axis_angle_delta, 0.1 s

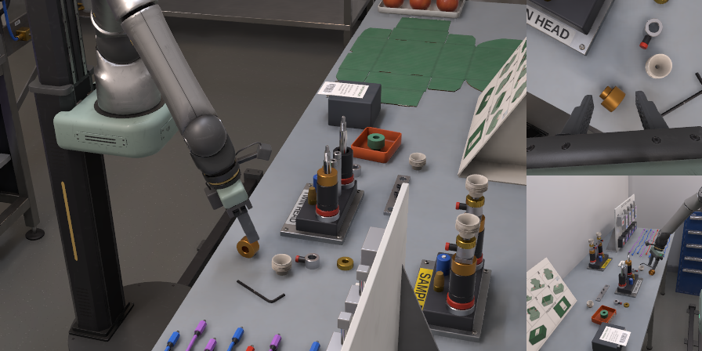R 437 -322 67, 26 18 -95, 55 -84 0, 56. Base. Camera 940 -1644 999, -29 82 -50, 95 31 -4

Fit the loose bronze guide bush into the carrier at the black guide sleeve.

position: 0.0 0.0 -0.2; rotation: 0.27 -0.29 0.92 20.3
base: 0.0 0.0 0.0
